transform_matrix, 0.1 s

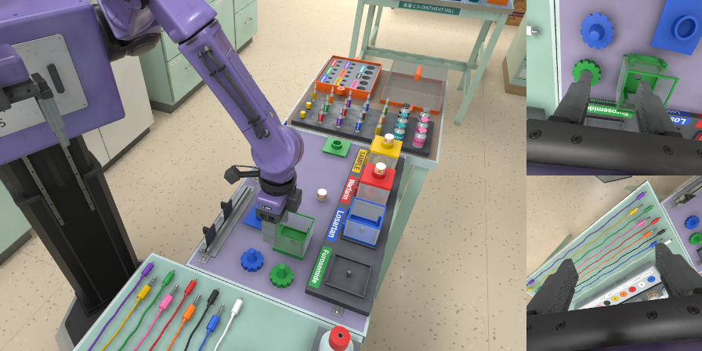R 355 -48 410, 0 0 -100, 0 100 0, 94. L 483 293 107, 1 1 -100, -44 90 0, 53. Base. Camera 840 -46 704, -56 48 -68, 65 76 0
right matrix: -1.000 0.001 0.000 0.355 0.001 1.000 0.000 -0.048 0.000 0.000 -1.000 0.410; gripper: 0.094
left matrix: -0.897 -0.441 0.005 0.483 -0.441 0.897 0.006 0.293 -0.007 0.003 -1.000 0.107; gripper: 0.053
base: 0.000 0.000 0.000

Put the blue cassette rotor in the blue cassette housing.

right matrix: -1.000 0.001 0.000 0.355 0.001 1.000 0.000 -0.047 0.000 0.000 -1.000 0.410
left matrix: -0.898 -0.439 0.002 0.463 -0.439 0.898 0.001 0.249 -0.002 0.000 -1.000 0.091
